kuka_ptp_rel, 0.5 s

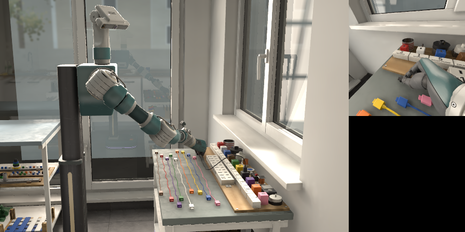R joints 48 -9 -85 55 6 -30 105, 544 329 822, 0 65 -76, 100 7 6, 0, tips 17 46 125, 17 57 127, 7 44 72, -10 40 64, -21 39 58. Torso joints 766. Base. Camera 186 -1615 1434, 11 97 -20, 99 -11 1

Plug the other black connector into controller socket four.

PTP_REL {A1 2.43, A2 7.01, A3 -0.85, A4 11.22, A5 2.74, A6 -4.38, A7 0.35}
GRIP(15.9)
SET_thumb({thumb_x -0.8, thumb_y -25.1, thumb_z 0.6})
SET_index({index_x -2.5, index_y 20.4, index_z 1.3})
SET_middle({middle_x 0.0, middle_y 0.0, middle_z 1.8})
SET_ring({ring_x 0.1, ring_y -0.4, ring_z 1.3})
SET_little({little_x -0.2, little_y 0.1, little_z 1.2})
SET_base({forward 0.1, left 0.1, turn_left 0.05})
